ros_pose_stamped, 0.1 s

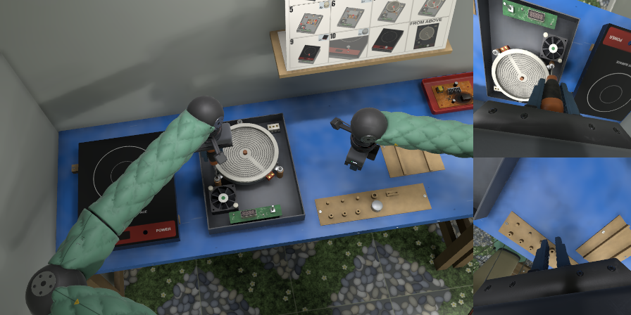R 656 -121 118, 0 0 -100, 74 -67 0, 14. L 752 265 202, 0 0 -100, 11 99 0, 29. Base. Camera 105 317 1415, 46 -8 -89, -26 -96 -5
right_pose: {position: {x: 0.6561, y: -0.1206, z: 0.1179}, orientation: {x: 0.913, y: 0.408, z: -0.002, w: 0.001}}
right_gripper: {position: 0.0140}
left_pose: {position: {x: 0.7521, y: 0.2651, z: 0.2019}, orientation: {x: -0.053, y: -0.999, z: -0.002, w: 0.001}}
left_gripper: {position: 0.0288}
base: {forward: 0.0000, left: 0.0000, turn_left: 0.000}

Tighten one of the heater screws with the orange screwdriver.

right_pose: {position: {x: 0.6562, y: -0.1207, z: 0.1177}, orientation: {x: 0.913, y: 0.408, z: -0.002, w: 0.001}}
left_pose: {position: {x: 0.7520, y: 0.2653, z: 0.2012}, orientation: {x: -0.053, y: -0.999, z: 0.000, w: 0.001}}
left_gripper: {position: 0.0000}
